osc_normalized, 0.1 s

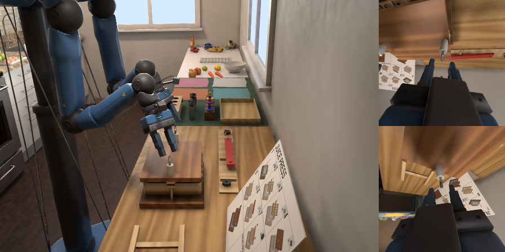R 399 -362 214, 34 -37 -86, 75 66 1, 36. L 399 -120 214, 46 -18 -87, 35 94 -1, 36. Base. Camera 512 -1317 709, -4 92 -40, 100 3 -3

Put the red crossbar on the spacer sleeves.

[0.016, -0.013, 0.025, 0.035, -0.032, -0.050, 0.23, 0.024, 0.020, 0.022, -0.016, 0.032, 0.089, 0.22, 0.000, 0.000, 0.000]
